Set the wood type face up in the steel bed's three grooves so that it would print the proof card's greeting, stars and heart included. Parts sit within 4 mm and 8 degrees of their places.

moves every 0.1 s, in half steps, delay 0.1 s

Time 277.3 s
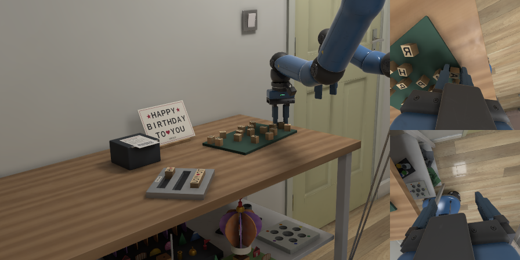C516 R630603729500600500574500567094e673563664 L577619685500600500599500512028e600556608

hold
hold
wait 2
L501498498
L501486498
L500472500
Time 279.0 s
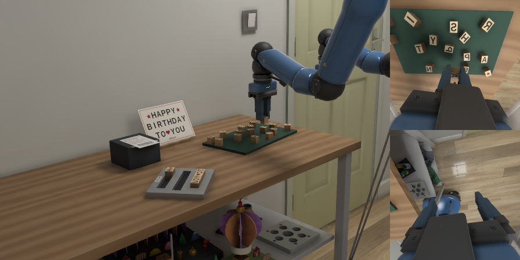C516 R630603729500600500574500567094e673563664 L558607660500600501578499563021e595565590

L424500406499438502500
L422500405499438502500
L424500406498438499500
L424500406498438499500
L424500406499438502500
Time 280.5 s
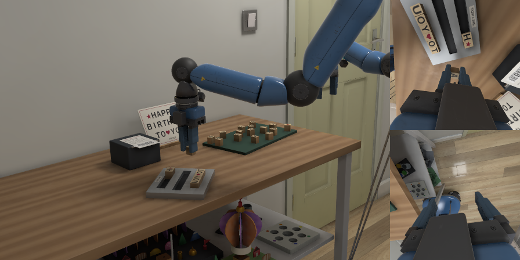C516 R630603729500600500574500567094e673563664 L492608579500600500417500555021e569561565

L446518433500454500500
L462518454497466501500
L476514474497480501500
L489506489499490502500
hold
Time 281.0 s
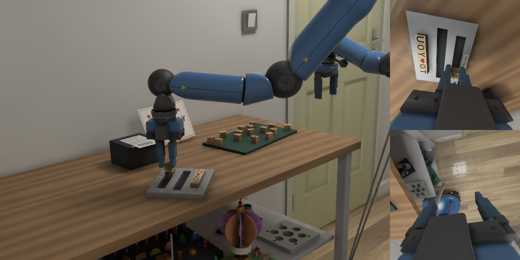C516 R630603729500600500574500567094e673563664 L478613562500600500402500520021e558553559

hold
hold
L500512500
L500526500
L500524500
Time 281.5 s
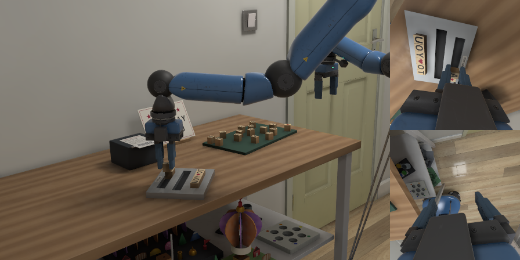C516 R630603729500600500574500567094e673563664 L478614562500600500402500518021e558553559

L499518502
L500514500
L500512500
L501510503
L500506504
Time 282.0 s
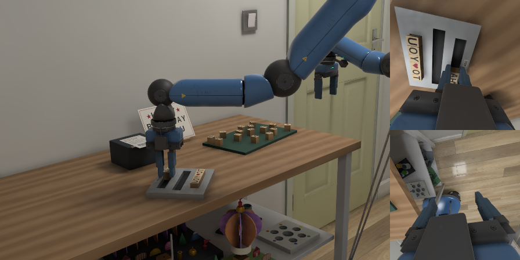C516 R630603729500600500574500567094e673563664 L478619562500600500402500518021e558553559

L500504504
hold
hold
L502500501500500500510
L502500501500500500507
hold
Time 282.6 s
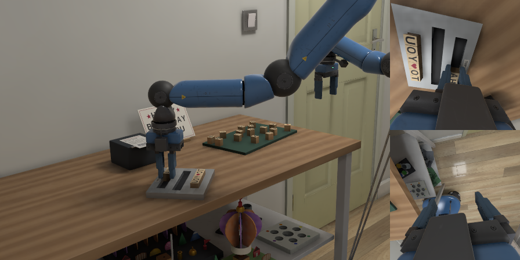C516 R630603729500600500574500567094e673563664 L478620563500600500402500518021e558553559

hold
L500500500
hold
L500488500
L500470500
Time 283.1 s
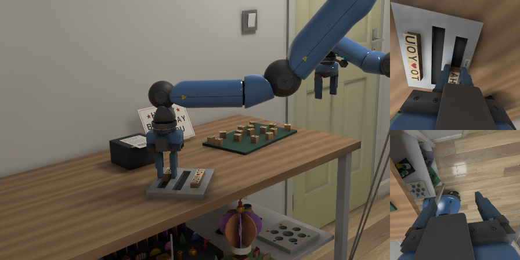C516 R630603729500600500574500567094e673563664 L478620563500600500402500519028e558553560

L510460514500510500500
L528460540500530500500
L546468566500546500500
L558476586501556498500
L563484594501560498500
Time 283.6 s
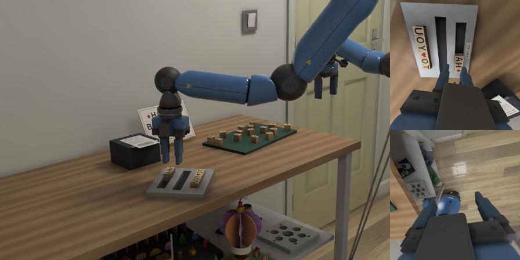C516 R630603729500600500574500567094e673563664 L482612569499600500406499533028e564557563

L562490596500560500500
L562494596500560500500
L562494596501562498500
L563496594501560498500
L564498597501560498500
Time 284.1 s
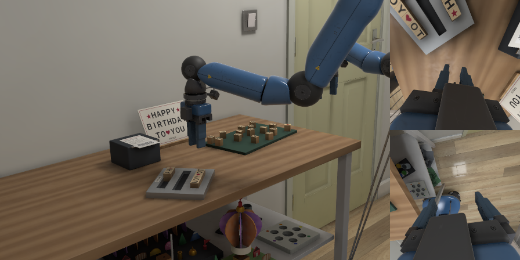C516 R630603729500600500574500567094e673563664 L499608595499600500439500579028e576563571

L564498597501562498500
L563496594500560500500
L563496594500560500500
L562496596503560499500
L562498596503560499500
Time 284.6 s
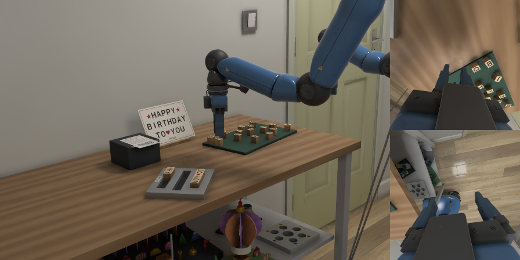C516 R630603729500600500574500567094e673563664 L519608624500600499499501600028e583564579

L562500596500560500500
L562502596500560500500
L562502596501560498500
L559508588501556498500
L550514576502550501500
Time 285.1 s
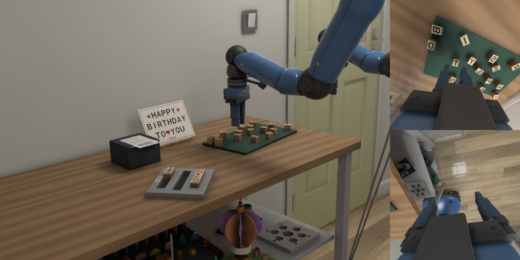C516 R630603729500600500574500567094e673563664 L536608651500600499555501584028e587562591

L540516558502540501500
L526514538501526498500
L514510520501514498500
hold
hold
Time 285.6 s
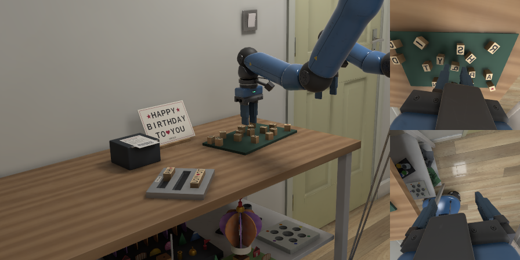C516 R630603729500600500574500567094e673563664 L546612665500600500579500562028e589559598

hold
L500500500
L500502500
L500514500
L500528500
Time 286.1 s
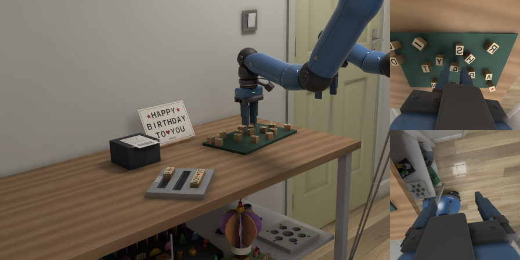C516 R630603729500600500574500567094e673563664 L546612666500600500579500562028e589559598

L500530500
L500524500
L501516498
L501510498500500500472
hold
